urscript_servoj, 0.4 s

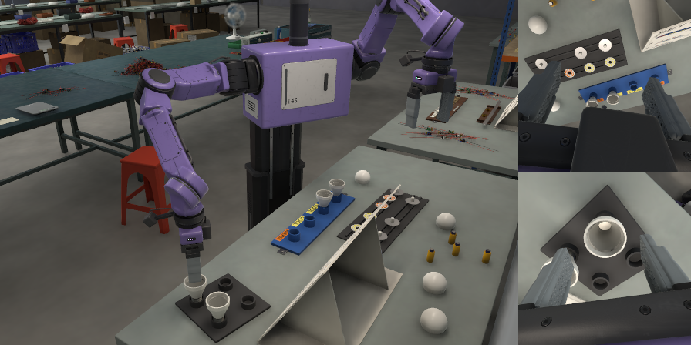R joints 110 68 42 77 -54 -75 -53, 502 -519 123, 0 0 -100, -98 22 0, 75. L joints 147 -7 19 71 22 -91 48, 559 88 416, 0 0 -100, 0 -100 0, 94. Torso joints 836. Base. Camera 1333 -717 770, -82 37 -43, 41 91 -1
servoj([1.9183, 1.1790, 0.7358, 1.3501, -0.9388, -1.3103, -0.9332]) # right
rq_move(52) # right
servoj([2.5718, -0.1144, 0.3345, 1.2414, 0.3791, -1.5822, 0.8325]) # left
rq_move(0) # left
set_torso([0.836])
set_base([0.000, 0.000, 0.0000])

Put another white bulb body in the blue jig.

servoj([1.8422, 1.1441, 0.7293, 1.3133, -0.9407, -1.2205, -0.9761]) # right
rq_move(60) # right
servoj([2.5710, -0.1148, 0.3346, 1.2403, 0.3795, -1.5832, 0.8331]) # left
set_base([0.000, 0.000, 0.0003])
